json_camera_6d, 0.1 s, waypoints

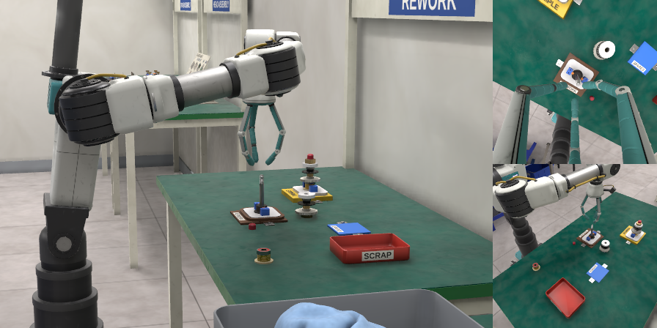R 31 -10 2082, 0 98 18, 27 18 -95, 36, tips 0 -24 199, 21 12 199, -21 12 199. Camera 533, 0 -98 -19
{"arm": {"position": [0.031, -0.010, 2.082], "rotation": [0.962, -0.049, 0.269, 0.273, 0.178, -0.945], "gripper": 0.036, "thumb": [0.000, -0.024, 0.199], "index": [0.021, 0.012, 0.199], "middle": [-0.021, 0.012, 0.199]}}

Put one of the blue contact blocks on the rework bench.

{"arm": {"position": [0.031, 0.061, 2.129], "rotation": [0.971, -0.052, 0.235, 0.240, 0.186, -0.953], "gripper": 0.036, "thumb": [0.000, -0.024, 0.199], "index": [0.021, 0.013, 0.199], "middle": [-0.020, 0.011, 0.199]}}
